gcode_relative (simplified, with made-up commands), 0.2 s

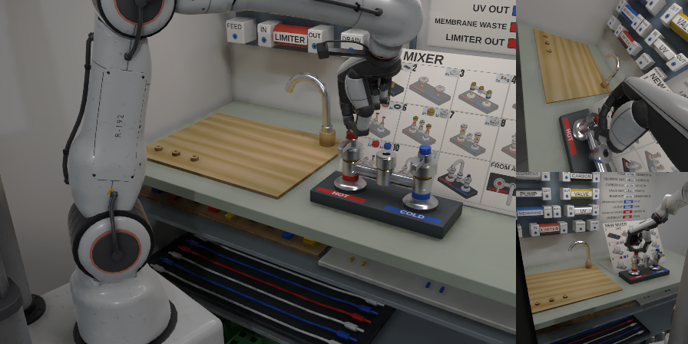R 574 -52 146, 0 1 -100, 58 81 1, 0, tips 24 57 151, 28 71 152, 10 62 94, -14 58 83, -30 58 76. Base. Camera -274 -738 587, 59 68 -43, 74 -67 -4

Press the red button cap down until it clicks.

G91 G1 X0.5 Y-0.1 Z9.3
M100 (thumb) -0.5 -1.7 1.8
M100 (index) -0.7 1.9 1.7
M100 (middle) 0.0 0.0 -1.3
M100 (ring) 0.2 0.3 -1.2
M100 (little) -0.3 0.4 -0.9
